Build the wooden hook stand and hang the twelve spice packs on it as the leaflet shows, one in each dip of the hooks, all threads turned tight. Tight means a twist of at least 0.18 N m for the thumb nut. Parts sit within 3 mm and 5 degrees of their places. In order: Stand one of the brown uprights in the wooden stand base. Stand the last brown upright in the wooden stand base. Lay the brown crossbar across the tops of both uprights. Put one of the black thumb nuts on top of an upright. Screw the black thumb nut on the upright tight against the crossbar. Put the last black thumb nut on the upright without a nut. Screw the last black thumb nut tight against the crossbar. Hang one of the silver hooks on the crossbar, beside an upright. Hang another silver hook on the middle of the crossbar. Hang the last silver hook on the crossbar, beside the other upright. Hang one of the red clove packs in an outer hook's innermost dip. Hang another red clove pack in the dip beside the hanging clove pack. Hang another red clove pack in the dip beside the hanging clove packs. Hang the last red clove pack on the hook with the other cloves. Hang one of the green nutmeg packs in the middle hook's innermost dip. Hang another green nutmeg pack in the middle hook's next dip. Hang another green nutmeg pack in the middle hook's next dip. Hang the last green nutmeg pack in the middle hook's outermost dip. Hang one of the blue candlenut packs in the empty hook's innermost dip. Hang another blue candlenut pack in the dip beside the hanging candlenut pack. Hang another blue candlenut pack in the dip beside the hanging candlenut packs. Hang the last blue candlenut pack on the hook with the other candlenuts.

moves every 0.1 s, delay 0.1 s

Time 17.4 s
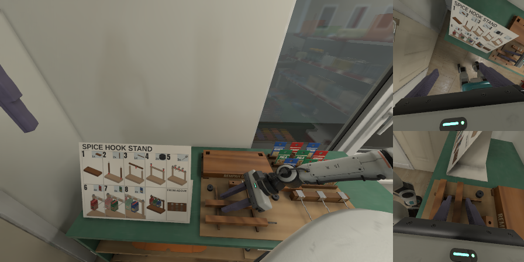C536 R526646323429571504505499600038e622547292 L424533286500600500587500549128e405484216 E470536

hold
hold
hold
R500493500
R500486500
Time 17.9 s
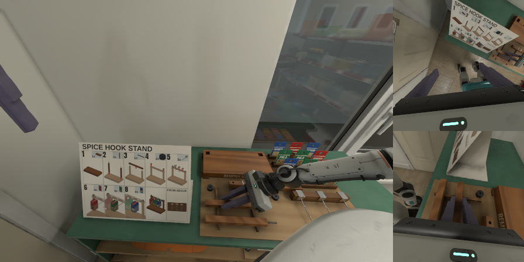C536 R526646323429571504505499600021e622547292 L424533286500600500587500549128e405484216 E470536

R499482503501498498500
R499480507503496496500
R500485512506493494500
R500491517508490491500
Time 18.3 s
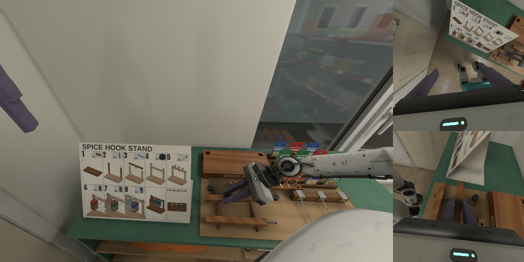C536 R526639324432573504502497600021e624546289 L424533286500600500587500549128e405484216 E470536

R499494520510489489500
R500494522511489489500
R500493522510489489500
R500492521510489489500
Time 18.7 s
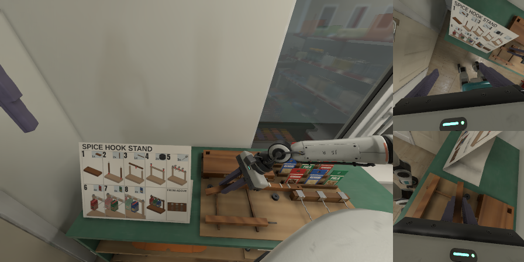C536 R526636332443582505485484598021e622546293 L424533286500600500587500549128e405484216 E470536

R500492521510489489500
R500492522511489489500
R500493522511489489500
R500493522510489489500
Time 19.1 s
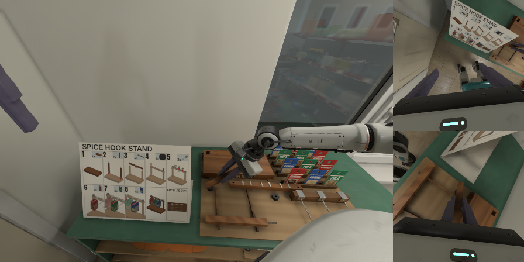C536 R526632343458590510462473589021e617546300 L424533286500600500587500549128e405484216 E470536

R499492522510488489500
R500492522510489488500
R500491523511489488500
R500491523511489489500
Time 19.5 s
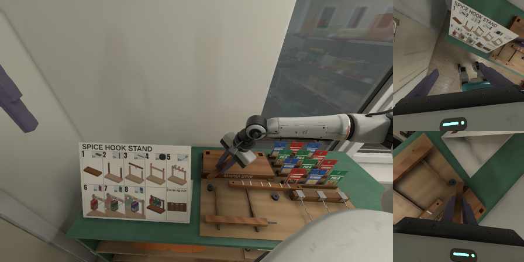C536 R527629352470594517445469578021e611545307 L424533286500600500587500549128e405484216 E470536

R500491522510489489500
R499491522510488489500
R498492523511488489500
R498492523511489489500
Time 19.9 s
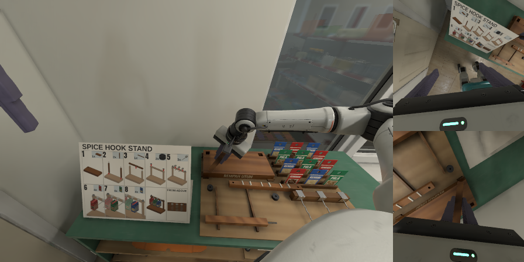C536 R526625362483595527427469561021e605544313 L424533286500600500587500549128e405484216 E470536

R497492523511489489500
R495493522510489489500
R492495521510489489500
R491496522511489489500
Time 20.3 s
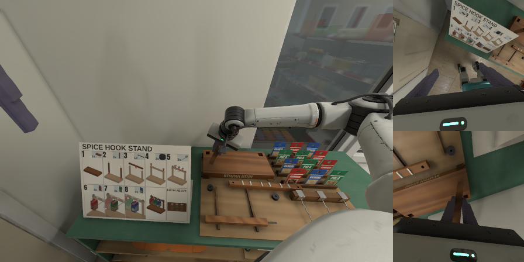C536 R525622372493592540413475543021e598543319 L424533286500600500587500549128e405484216 E470536

R490497521511489489500
R489497521510489489500
R488497521510488489500e480498510
R489497520511489489500e480497509
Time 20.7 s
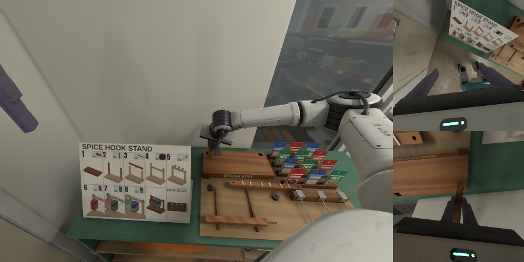C536 R521620382500585553404485524021e590543324 L424533286500600500587500549128e405484216 E470536

R490497518510490490500
R492498514507492492500
R495503509504495496500
R498507504502498498500
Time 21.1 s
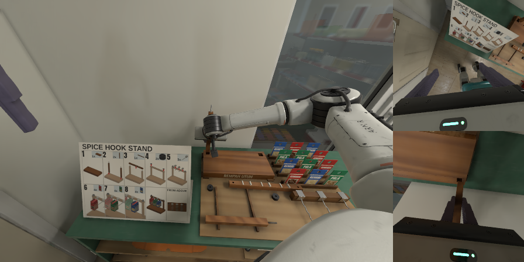C536 R516619389504577564400498508021e582543327 L424533286500600500587500549128e405484216 E470536

R499506501501499499500
hold
hold
hold
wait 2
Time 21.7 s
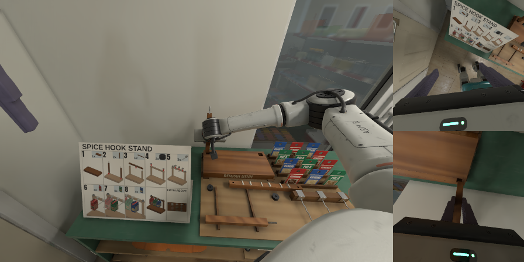C536 R516621391504575566400500505021e581544328 L424533286500600500587500549128e405484216 E470536

hold
R502504499
R504508499
R504509500
R502508502
R500506503
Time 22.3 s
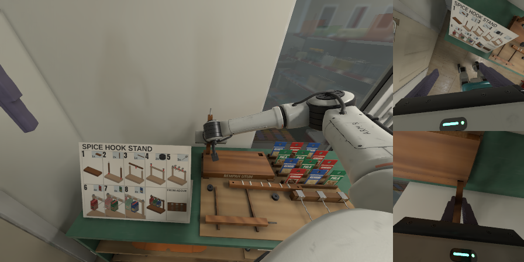C536 R517624390504575566400500505021e582545327 L424533286500600500587500549128e405484216 E470536

R500504504
R500503503
R500504503501500500500
R500505500503501500500
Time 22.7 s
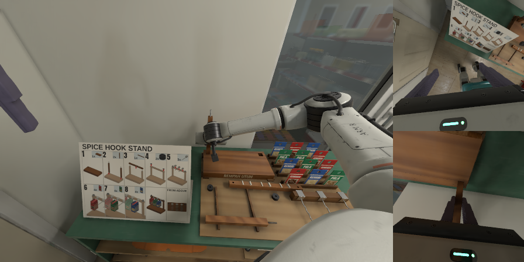C536 R517626392504575566400500506021e581546328 L424533286500600500587500549128e405484216 E470536

R500507497505500500500
R500510497505500500500
R500512498503500500500
R500512499
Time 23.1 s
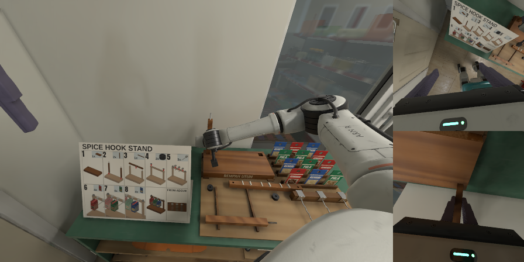C536 R517629392504572569400500506021e580548328 L424533286500600500587500549128e405484216 E470536

R500511499
R500506500
R500502500
hold
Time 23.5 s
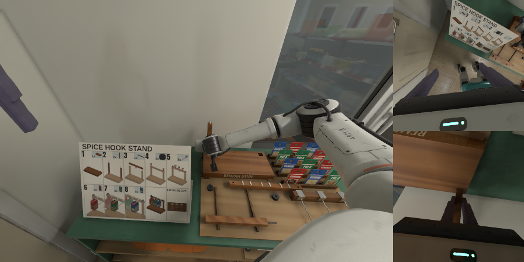C536 R517634391504571571400500506021e579550328 L424533286500600500587500549128e405484216 E470536

hold
R500501500500500500523
hold
hold
hold
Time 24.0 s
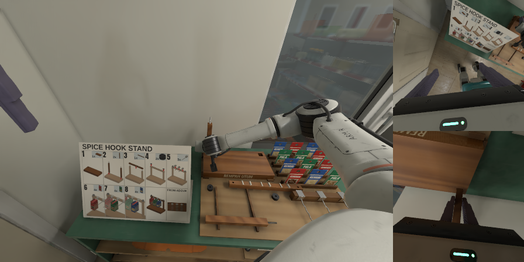C536 R517634391504571571400500506034e579551328 L424533286500600500587500549128e405484216 E470536

hold
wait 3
R501498494
R502497486
R503497480500501501500
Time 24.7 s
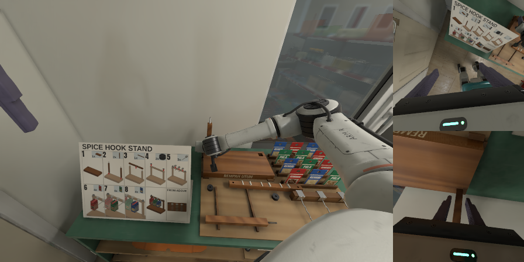C536 R517634390504571571400500506044e579550328 L424533286500600500587500549128e405484216 E470536

R503497477498502502500
R503499477495505505500
R503501480493508508500
R503502479491509510500
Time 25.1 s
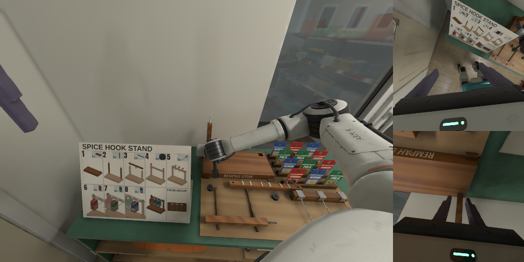C536 R518633381504573568401496510044e583550327 L424533286500600500587500549128e405484216 E470536

R504502477490510511500
R503501476489511511500
R503502476489511511500e513496494
R503502476489511511500e515495493
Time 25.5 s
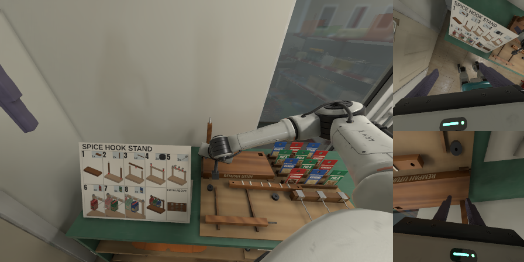C536 R520633371500582557405482526044e589550324 L424533286500600500587500549128e404484216 E470536

R503502476490511511500
R502501476490510511500
R502501476489510512500
R503501476489511512500
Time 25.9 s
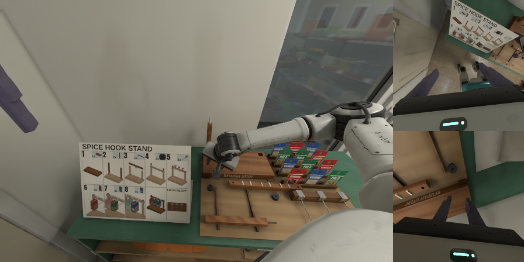C536 R521634360494590544415472545044e595549321 L424533286500600500587500549128e405484216 E470536

R502500476489511511500
R502500476489510511500
R502501477490510511500
R502501476490511511500
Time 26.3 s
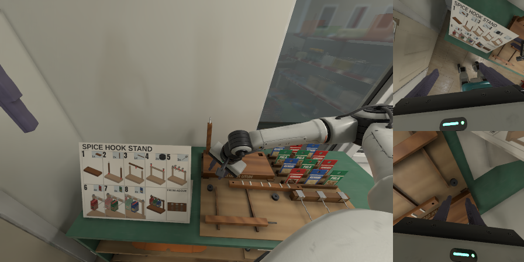C536 R522634349483594530429467563044e603548315 L424533286500600500587500549128e405484216 E470536

R502500476489511511500
R502499477489510512500
R502499477490510512500
R502500476490511511500
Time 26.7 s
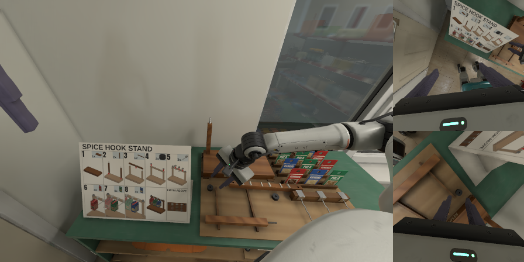C536 R522634339471594520447467578044e611548307 L424533286500600500587500549128e405484216 E470536

R501499476489511511500
R501499477489510511500
R502499478490510512500
R502499478490511512500
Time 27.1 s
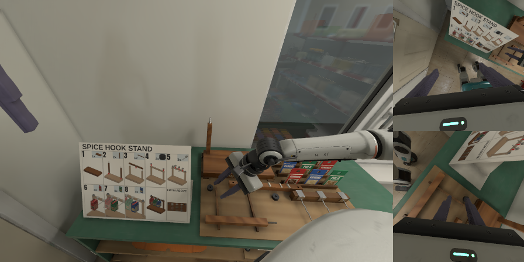C536 R523634328457590511466473590044e618547298 L424533286500600500587500549128e405484216 E470536

R501498477489511511500
R501498477489510511500
R502498477490510511500
R502499478490510511500e511496478
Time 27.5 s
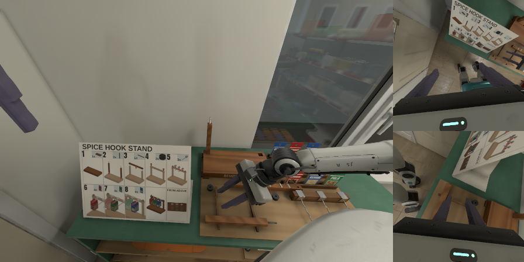C536 R523633319444582506486484598044e624544289 L424533286500600500587500549128e405484216 E470536

R501499479490510511500
R501502483492508509500
R501507488494506507500
R501512494496503504500
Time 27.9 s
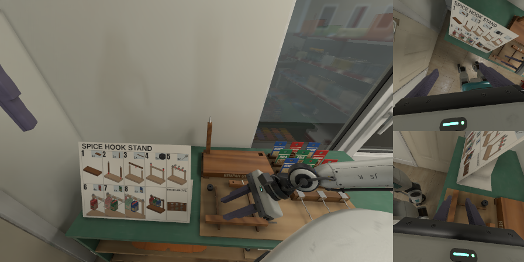C536 R524632310433574504501495600044e627542281 L424533286500600500587500549128e405483216 E470536

R500513497
R500509499500500500500
hold
hold
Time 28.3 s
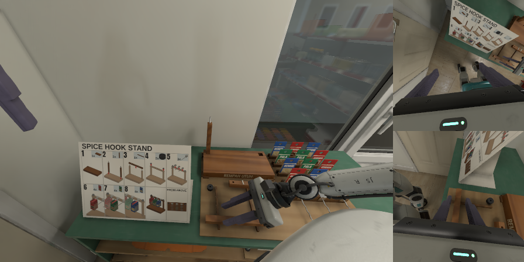C536 R524637308429571504505500600044e627543283 L424533286500600500587500549128e405483216 E470536

hold
hold
R503503499
R505507499
R503514500
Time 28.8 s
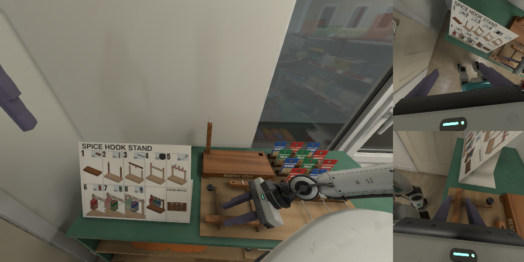C536 R525638308429571504505500600044e627543283 L424533286500600500587500549128e405484216 E470536

R501519500
R500516500
R501510500
R501505500
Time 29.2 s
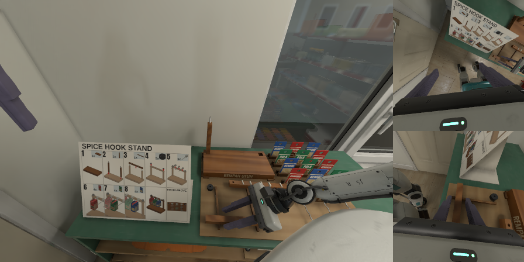C536 R526644307429571504505500600044e625545287 L424533286500600500587500549128e405483216 E470536

hold
hold
R501500500500500500469
R500501499
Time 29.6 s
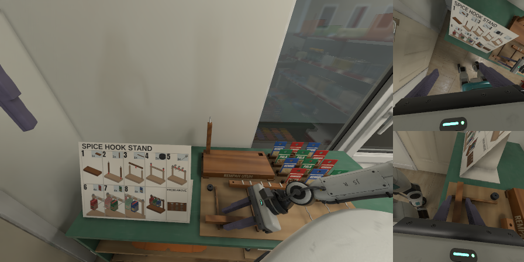C536 R526645308429571504505500600044e625545288 L424533286500600500587500549128e405484216 E470536

hold
Re499498504
hold
hold
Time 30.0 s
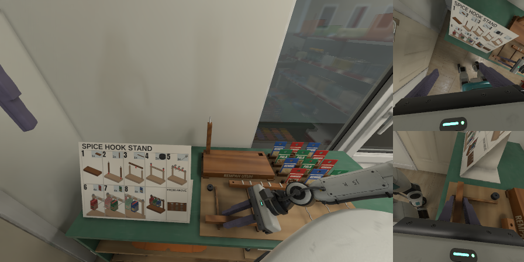C536 R526646307429571504505500600029e624545288 L424533286500600500587500549128e405483216 E470536

hold
hold
R500493501
R501485502500500500490
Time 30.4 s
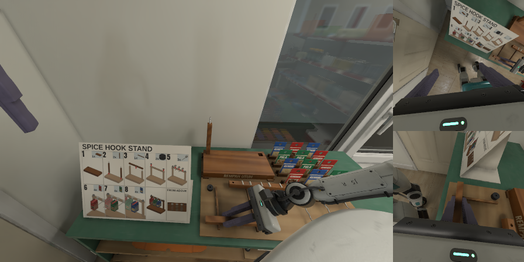C536 R526646307429571504505500600021e624545288 L424533286500600500587500549128e405484216 E470536

R503473502501499498500
R505463506503497497500
R511467512505494494500
R514475518508491492500
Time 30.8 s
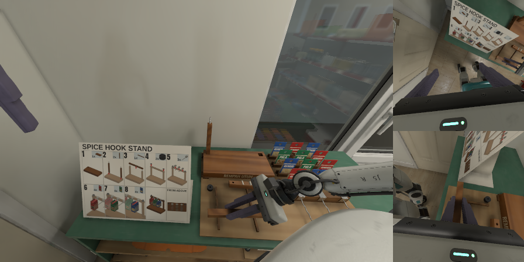C536 R528633310432573504502496600021e627540280 L424533286500600500587500549128e405484216 E470536

R517484521509489490500
R518489523510488489500
R519490524510489489500e500504499
R519491524510489489500
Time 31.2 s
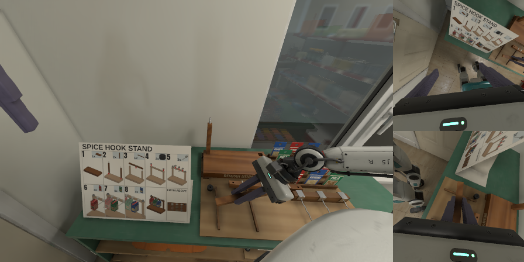C536 R536626319444583504484484597021e629538276 L424533286500600500587500549128e405484216 E470536

R519493524511488489500
R520495525511488488500
R521496525510489488500
R521497525510489489500
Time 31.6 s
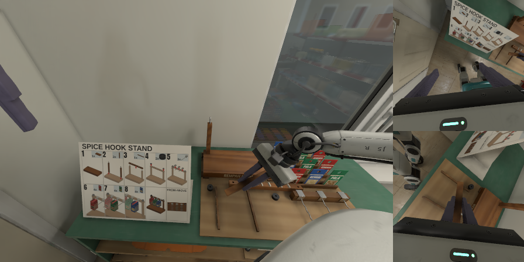C536 R545623329458590509463473589021e628539277 L424533286500600500587500549128e405484216 E470536

R520499526510489489500
R521500527511489489500
R521500526511489488500
R521499526511489488500
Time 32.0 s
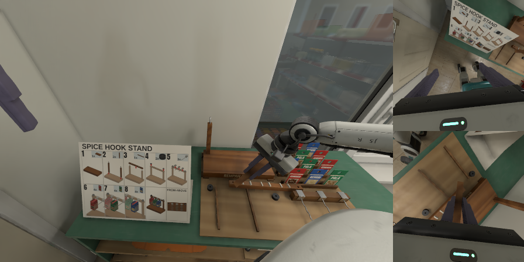C536 R554622341471594518444468576021e627539280 L424533286500600500587500549128e405484216 E470536

R521498526510488489500
R520498527510488489500
R520499527510489488500
R520498527511489488500
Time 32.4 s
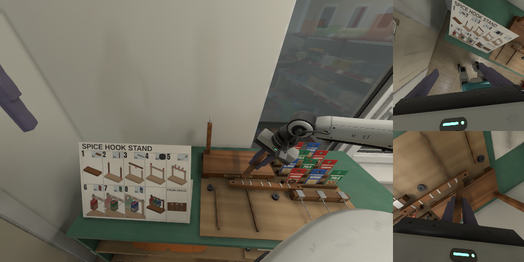C536 R563622353484595528426470560021e626539283 L424533286500600500587500549128e405484216 E470536

R520498527511489489500
R520498527511489489500
R521497527511489489500
R520497527510489489500e501502500
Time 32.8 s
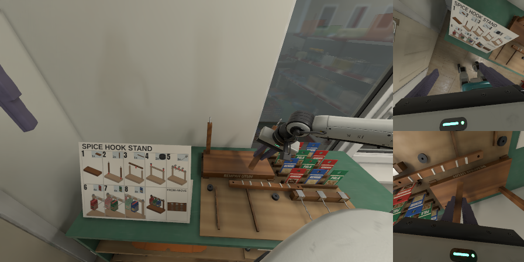C536 R572621365494591541412476541021e626539284 L424533286500600500587500549128e405484216 E470536

R520497527510489488500e500505502
R519497527511488489500
R519497527511488489500
R519497526510489489500
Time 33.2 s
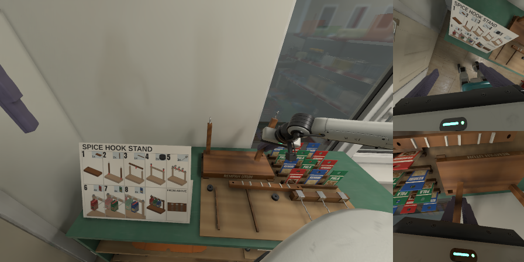C536 R580621375500585552404485524021e626541284 L424533286500600500587500549128e404484216 E470536

R516497523509491490500
R513499518508492492500
R508503511505495495500
R504507505502498498500
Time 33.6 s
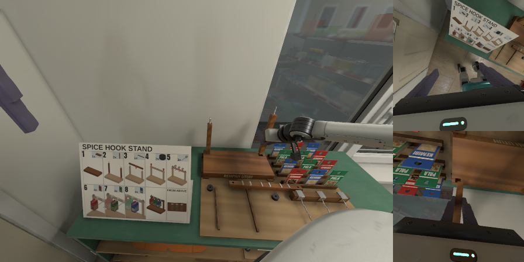C536 R588620386503577564400499507021e626541285 L424533286500600500587500549128e404484216 E470536

R502505502501499499500
hold
hold
hold
hold
